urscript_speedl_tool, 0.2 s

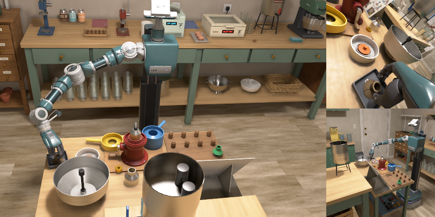R -467 1152 1227, -2 100 -2, 76 0 -65, 40, tips 15 20 124, 24 74 125, 7 75 125, -10 41 60, -21 40 55. Base. Camera 1209, 4 56 83, 100 -8 0

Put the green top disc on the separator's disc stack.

speedl(in_tool([-0.002, -0.001, -0.205, 0.00, 0.00, 0.00]), a=5)
rq_move(141)
set_thumb([0.000, 0.000, 0.000])
set_index([0.000, 0.000, 0.000])
set_middle([0.000, 0.000, 0.000])
set_ring([0.000, 0.006, 0.004])
set_little([0.002, -0.003, 0.010])
set_base([0.000, 0.000, 0.00])
